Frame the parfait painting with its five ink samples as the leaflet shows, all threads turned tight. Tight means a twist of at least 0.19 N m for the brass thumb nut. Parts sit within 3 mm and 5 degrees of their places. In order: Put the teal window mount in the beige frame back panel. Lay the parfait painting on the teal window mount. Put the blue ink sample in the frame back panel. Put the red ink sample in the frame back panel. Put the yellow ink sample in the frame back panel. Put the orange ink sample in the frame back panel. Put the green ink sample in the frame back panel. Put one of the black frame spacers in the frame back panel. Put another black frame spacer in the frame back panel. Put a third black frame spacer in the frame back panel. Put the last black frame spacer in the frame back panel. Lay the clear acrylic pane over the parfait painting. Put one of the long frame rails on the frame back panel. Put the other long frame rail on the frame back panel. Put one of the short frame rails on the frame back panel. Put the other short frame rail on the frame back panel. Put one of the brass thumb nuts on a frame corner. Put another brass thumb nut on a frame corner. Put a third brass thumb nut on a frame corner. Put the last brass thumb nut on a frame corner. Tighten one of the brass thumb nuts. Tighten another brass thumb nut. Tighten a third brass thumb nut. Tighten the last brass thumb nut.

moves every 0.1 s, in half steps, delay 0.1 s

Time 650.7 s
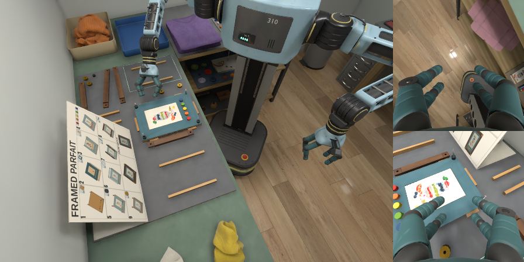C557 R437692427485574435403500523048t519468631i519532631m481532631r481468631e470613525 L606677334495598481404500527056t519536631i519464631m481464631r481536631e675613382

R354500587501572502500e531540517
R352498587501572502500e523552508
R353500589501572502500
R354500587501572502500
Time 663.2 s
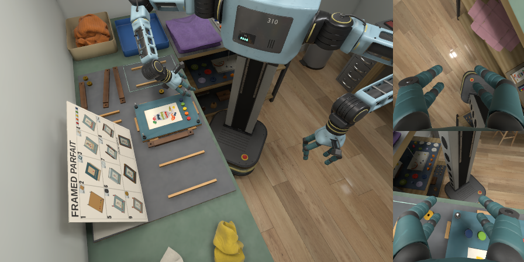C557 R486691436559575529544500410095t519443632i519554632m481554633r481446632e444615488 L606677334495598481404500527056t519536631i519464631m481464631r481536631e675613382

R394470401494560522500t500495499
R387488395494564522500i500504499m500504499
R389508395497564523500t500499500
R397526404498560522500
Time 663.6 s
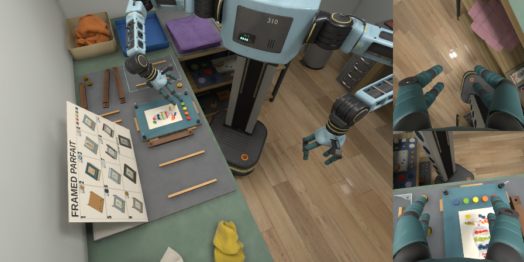C557 R469686419556583507512500401112t519435631i519566631m481566631r481434631e443614485 L606677334495598481404500527056t519536631i519464631m481464631r481536631e675613382

R422542426500548520500
R448552452499532513500
R475540476
R490522491
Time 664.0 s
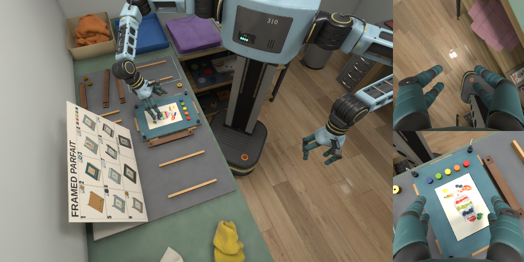C557 R456693406548588494486501401112t519434631i519566631m481566631r481434631e442615478 L606677334495598481404500527056t519536631i519464631m481464631r481536631e675613382

R497506499499502503500
hold
hold
hold
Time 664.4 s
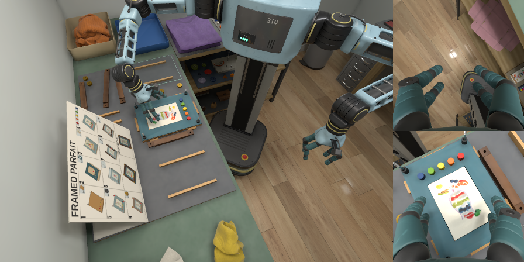C557 R455695405547588493485500401112t519434631i519566631m481566631r481434631e442615478 L606677334495598481404500527056t519536631i519464631m481464631r481536631e675613382

B500500494
B500500484
B501500471
R501500502 B501500460
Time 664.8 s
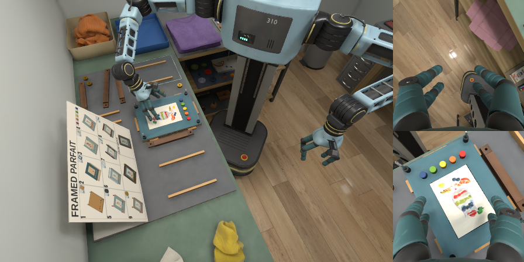C557 R453695410546588491481500402112t519434631i519566631m481566631r481434631e443615483 L601677333494598481405500531056t519536631i519464631m481464631r481536631e672613378

B501500449
B501500440
B501500431
B502500425
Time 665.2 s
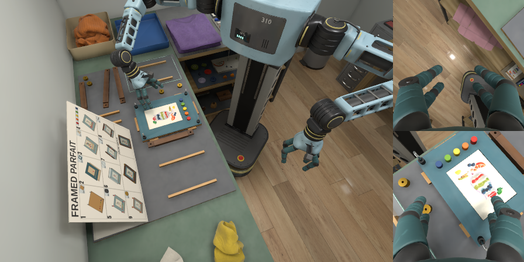C557 R446695430544588484465500406112t519434631i519566631m481566631r481434631e448615503 L580677329491598482411500546056t519536631i519464631m481464631r481536631e657613362

B502500420
B502500418
B501500417
B502500418
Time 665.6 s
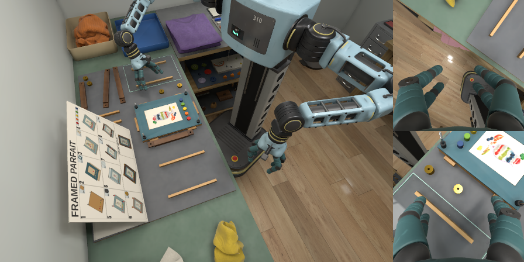C557 R442695458539588474444500417112t519434631i519566631m481566631r481434631e461615530 L549677330487598485424500565056t519536631i519464631m481464631r481536631e632613344

B502500420
B502499425
B501499431
B501500439
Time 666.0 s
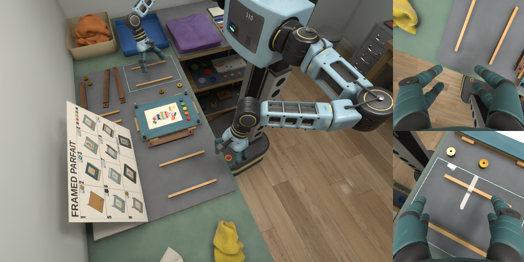C557 R444695486533588466428500431112t519434631i519566631m481566631r481434631e478615551 L521677337484598488440500580056t519536631i519464631m481464631r481536631e605613333

B501500448
B501500459
B500500471
B500500483
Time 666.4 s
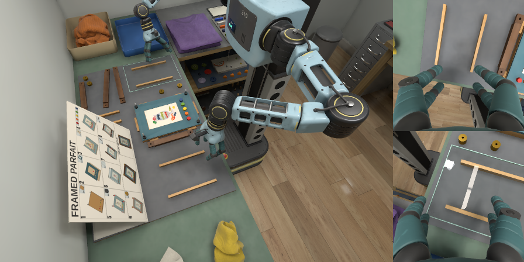C557 R448695500528588462420500440112t519434631i519566631m481566631r481434631e488615560 L507677343483598490450500586056t519536631i519464631m481464631r481536631e592613330

hold
hold
hold
hold
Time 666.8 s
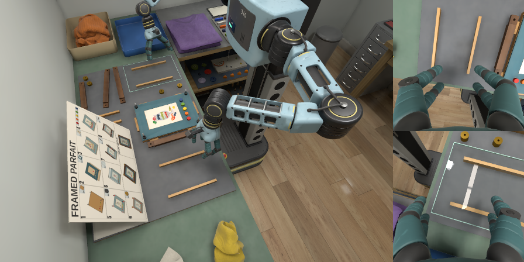C557 R449695502528588462419500441112t519434631i519566631m481566631r481434631e491615563 L505677344483598490451500587056t519536631i519464631m481464631r481536631e588613330

hold
R479496502503510501500 L491492521500510500500t500504500i500497500m500497500r500503500
R455494501506520504500 L478484546499520503500t500516500i500485500m500485500r500515500
R420496501511534506500 L460482582498536505500t500527500i500473500m500473500r500527500
R403502501514540507500 L446486609498548505500t500524500i500474500m500474500r500526500
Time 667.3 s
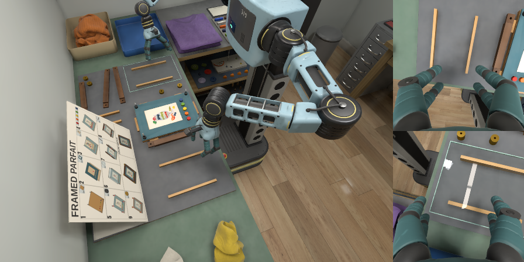C557 R445695502524589462415501447112t519434631i519566631m481566631r481434631e489615561 L503676349481598491457500590071t519545632i519457631m481457631r481543631e583612329

R414514501511536506500 L437492626498558505500i500481500m500481500r500519500
R437524500509528505500 L434494633500562506500t500506499r500509499
R468522500 L435496635501562508500e378496509
L435498635503562507500
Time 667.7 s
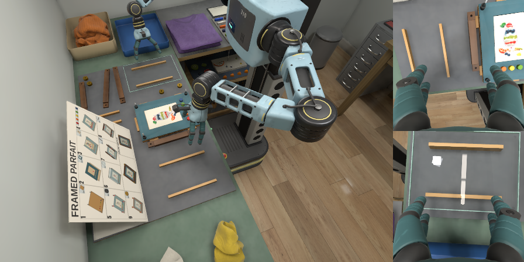C557 R430698502515592464406501465112t519434631i519566631m481566631r481434631e484616556 L491674370476597497489501599112t519565631i519434631m481434631r481566631e564613328

L435498635503562507500t500501500
R503500501501500502500 L432498634503562507500
L431498635503562507500
L431500635503562507500
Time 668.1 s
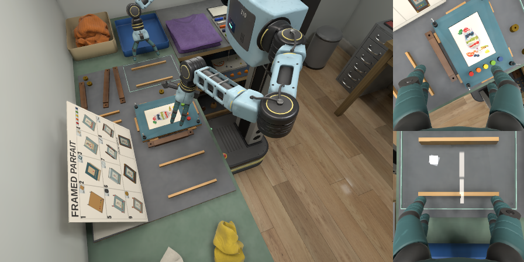C557 R429699502513592464406500466112t519434631i519566631m481566631r481434631e484616556 L479674393474596507525500597112t519566631i519433631m481433631r481566631e543613334

R502498499 L432500634506562508500e392504569
L432498634506562508500
L432500632506562508500
L431502631507560506500
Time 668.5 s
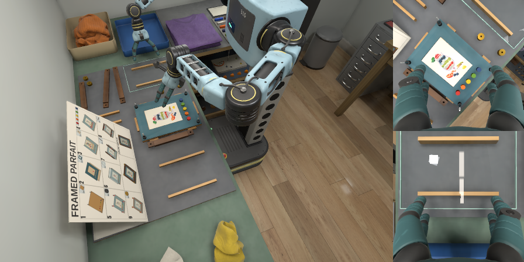C557 R429699502513593464406500466112t519434631i519566631m481566631r481434631e484616556 L467674416475595518558500581112t519566631i519433631m481433631r481566631e524613347

L433512630507560506500
L435522625507556506500
L438540617507554506500
L444556605507548506500
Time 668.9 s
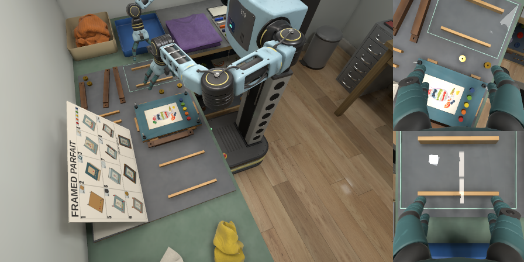C557 R429699502513593464406500466112t519434631i519566631m481566631r481434631e484616556 L455677438481594528583499557112t519566631i519433631m481433631r481566631e511618365

L455578586506540504500
L464592565506530504500
L479592539504520505500
L489578520
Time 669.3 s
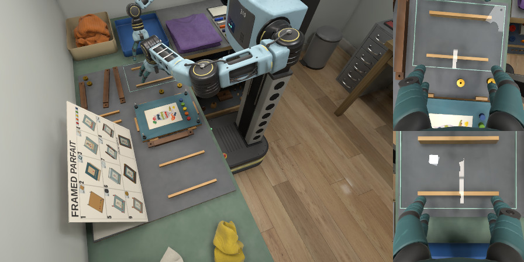C557 R429699502513593464406500466112t519434631i519566631m481566631r481434631e484616556 L447690453488593535593499536112t519566631i519433631m481433631r481566631e507627381

L498550505
hold
hold
hold
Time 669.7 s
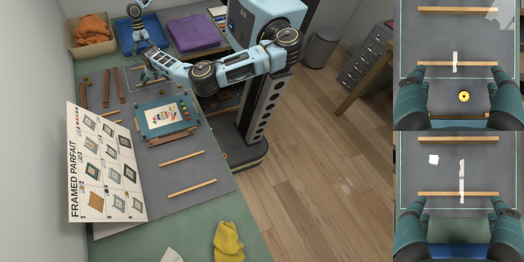C557 R429699502513592464406500466112t519434631i519566631m481566631r481434631e484616556 L446698455488593536594500533112t519566631i519433631m481433631r481566631e507630383

L501500497500500500500
hold
hold
hold
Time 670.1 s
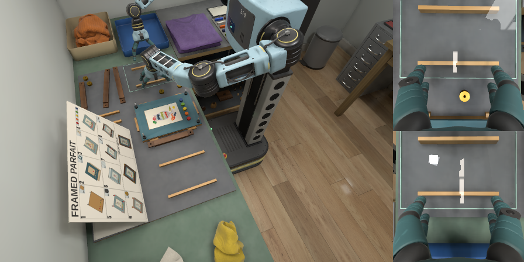C557 R429699502513592464406500466112t519434631i519566631m481566631r481434631e484616556 L446699455488593536594500533112t519566631i519433631m481433631r481566631e507631383

L504498498
hold
hold
R504496498
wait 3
R504514498 L502514499
R506530498503502501500 L502530499
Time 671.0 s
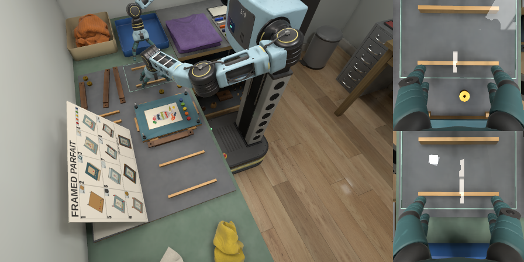C557 R429698502513592464406500466112t519434631i519566631m481566631r481434631e484616556 L446699455488593536594500533112t519566631i519433631m481433631r481566631e507631383

R506538498 L504538500
R506534498 L503532501
R504522498 L504522500
R504514498 L504514498
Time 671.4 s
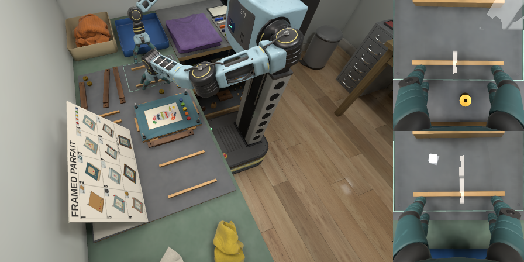C557 R430704502513593465406500467112t519434631i519566631m481566631r481434631e483618554 L446705455488593536594500533112t519566631i519433631m481433631r481566631e508634385

L504506498
R503502497 L502502499
R504500494 L501500502
R504498494 L500498504
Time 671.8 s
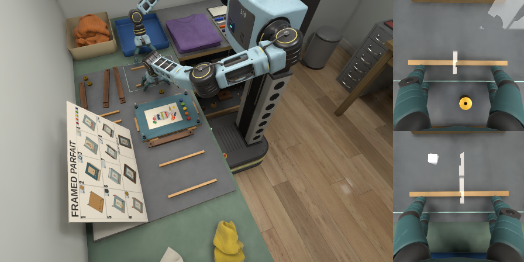C557 R430706502512593465406500467112t519434631i519566631m481566631r481434631e482619554 L446706455488593536594500533112t519566631i519433631m481433631r481566631e508634385

R505498491 L500498506
L500498506
hold
R504496494
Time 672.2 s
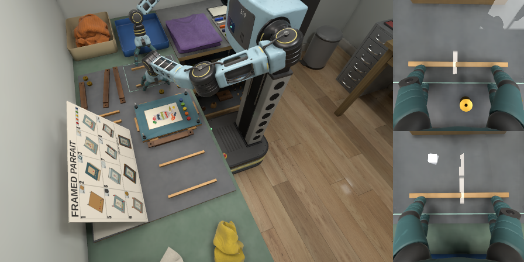C557 R430706501512593465406500467112t519434631i519566631m481566631r481434631e482619554 L446706455488593535594500533112t519566631i519433631m481433631r481566631e508634387

R504494494 L503494503m500501499
R504488494 L503488503
R504478494 L503478503
R504470494e498486501 L503470503
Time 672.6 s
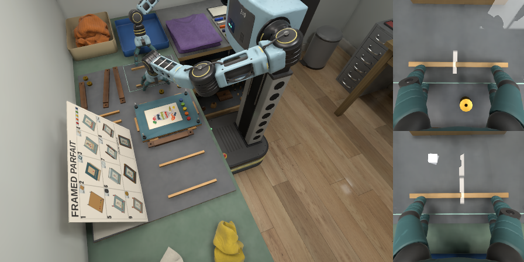C557 R430705501512593466406500467112t519434631i519566631m481566631r481434631e483618554 L446705456488593535594500533112t519566631i519433631m481434631r481566631e508634386

R504474494 L503474503r500499501
R505484496r500501499 Lm500501501
L502492504
hold
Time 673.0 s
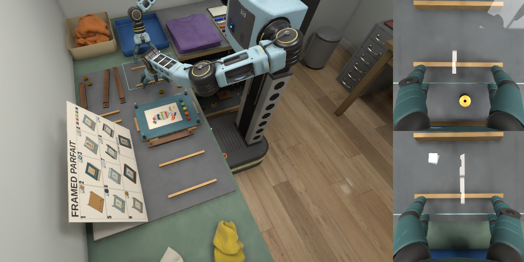C557 R430702501512593466406500467112t519434631i519566631m481566631r481434631e483616555 L446702455488593535594500533112t519566631i519433631m481434630r481566631e507632385

L502496504
Rm500499501
R503492492r500500501 L504492500
R509472479 L508474488
R514452462 L513452469
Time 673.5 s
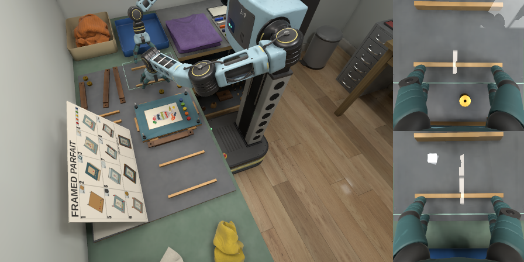C557 R430701501512593465406500467112t519434631i519566631m481566631r481434630e483616555 L446702455488593535594500533112t519566631i519433631m481434631r481566631e507632384

R528442421r500501501 L527442428
R542444383 L539444391m500501501
R552458353 L549458363
R555470341m500499500e454488446 L554472350
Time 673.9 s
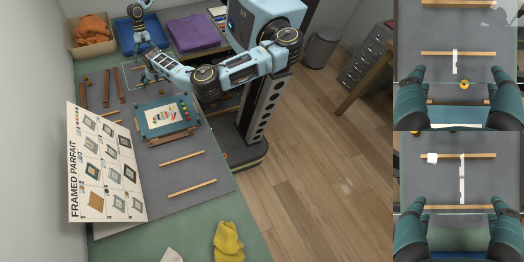C557 R435693488512593466406500467112t519434631i519566631m481566631r481434631e481614553 L450693443487593535594500533112t519566631i519433631m481434631r481566631e512627366

R559484339e447492431 L556484347
R559492339e445492419 L556492347r500498500
R560496341e445494408 L554496350499502498500
R558498344 L553500352m500501500e593488416
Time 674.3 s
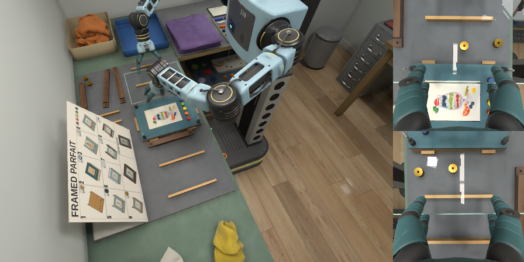C557 R444691462512593466406500467112t519434631i519566631m481566631r481434631e472612540 L459691416487593536594500533112t519566631i519433631m481434631r481566631e527625346

R556502347 L550502356r500499500e590486430
R552504355m500499500 L549506363
R546510377 L541512385
R536514405r500501500 L533516413
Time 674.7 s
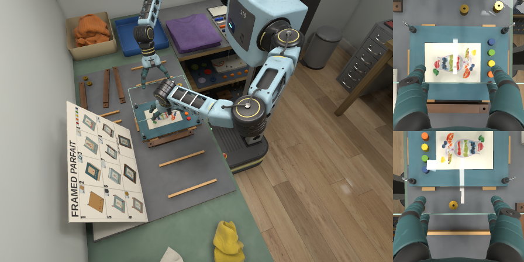C557 R453692437512593466406501467112t519434631i519566631m481566631r481434631e466612522 L468692392488593535594500533112t519566631i519433631m481434631r481566631e542623336

R522510443 L519512451
L509504481
hold
R504498498 Lr500499501
